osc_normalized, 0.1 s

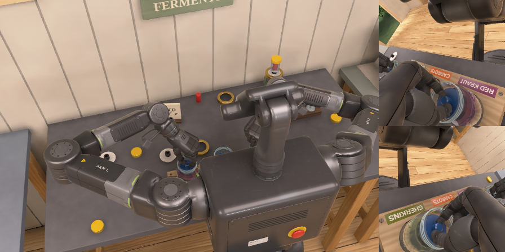R 290 -121 128, 0 1 -100, -61 79 1, 3, tips 16 33 124, 16 58 125, 7 45 63, -10 43 56, -22 41 51. L 289 138 129, 0 -1 -100, 61 79 -1, 3, tips 15 -35 124, 16 -60 125, 6 -46 63, -10 -43 56, -22 -41 51. Base. Camera -426 250 1134, 65 -12 -75, -23 -97 -5

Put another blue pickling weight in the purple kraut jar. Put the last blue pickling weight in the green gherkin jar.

[-0.002, 0.001, -0.006, 0.000, 0.000, 0.000, 1.00, 0.000, 0.000, 0.000, 0.000, 0.000, 0.000, 0.000, 0.000, 0.000, 0.000, 0.000, 0.000, 0.000, 0.000, 0.000, 0.005, 0.000, -0.008, 0.000, 0.000, 0.000, 1.00, 0.000, 0.000, 0.000, 0.000, 0.000, 0.000, 0.000, 0.000, 0.000, 0.000, 0.000, 0.000, 0.000, 0.000, 0.000, 0.000, 0.000, 0.000]
